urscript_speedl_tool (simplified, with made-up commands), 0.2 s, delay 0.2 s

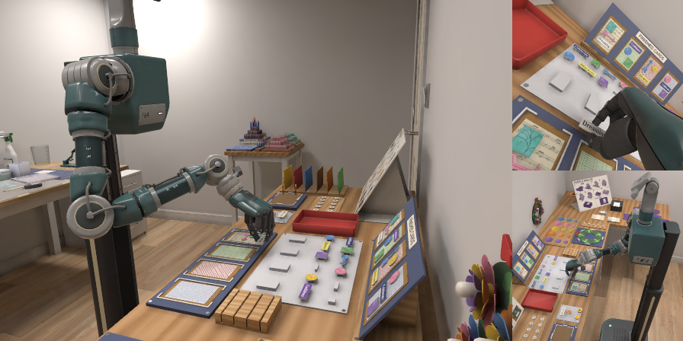R 0 383 918, 9 100 -3, 93 -9 -36, 4, tips 15 33 124, 16 60 125, 7 45 63, -10 43 56, -22 42 51. Base. Camera 420, -1 21 98, 100 4 0

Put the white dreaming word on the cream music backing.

speedl(in_tool([0.113, -0.187, -0.021, -0.05, -0.01, 0.00]), a=5)
rq_move(255)
set_thumb([0.000, 0.000, 0.000])
set_index([0.000, 0.000, 0.000])
set_middle([0.000, 0.000, 0.000])
set_ring([0.000, 0.000, 0.000])
set_little([0.000, 0.000, 0.000])
set_base([0.000, 0.000, 0.00])
